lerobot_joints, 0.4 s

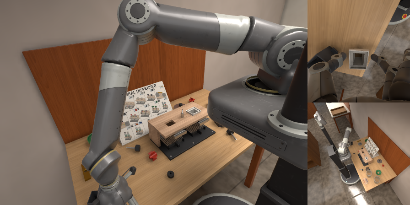R joints -50 70 28 98 -71 35 -85, 221 499 59, 1 -1 -100, -97 -26 0, 73, tips 0 -49 176, 30 125 157, 0 47 178, -30 124 157. Torso joints 921. Base. Camera -135 524 678, 76 -44 -48, -54 -84 -8
{"j1.pos": -49.6, "j2.pos": 69.7, "j3.pos": 27.8, "j4.pos": 97.5, "j5.pos": -71.0, "j6.pos": 35.0, "j7.pos": -85.4, "grip.pos": 48, "thumb_x.pos": 0.0, "thumb_y.pos": -49.0, "thumb_z.pos": 175.6, "index_x.pos": 30.3, "index_y.pos": 124.6, "index_z.pos": 156.8, "middle_x.pos": 0.0, "middle_y.pos": 46.9, "middle_z.pos": 178.1, "ring_x.pos": -30.3, "ring_y.pos": 124.3, "ring_z.pos": 157.2, "t1.pos": 921.3, "forward.pos": 0.0, "left.pos": 0.0, "turn_left.pos": 0.0}

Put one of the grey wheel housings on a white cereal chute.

{"j1.pos": -49.7, "j2.pos": 69.8, "j3.pos": 27.7, "j4.pos": 97.5, "j5.pos": -71.2, "j6.pos": 34.8, "j7.pos": -85.2, "grip.pos": 41, "thumb_x.pos": 0.0, "thumb_y.pos": -44.5, "thumb_z.pos": 175.6, "index_x.pos": 30.3, "index_y.pos": 124.2, "index_z.pos": 157.6, "middle_x.pos": 0.0, "middle_y.pos": 42.4, "middle_z.pos": 178.1, "ring_x.pos": -30.3, "ring_y.pos": 123.6, "ring_z.pos": 157.8, "t1.pos": 921.3, "forward.pos": 0.1, "left.pos": 0.0, "turn_left.pos": 0.0}
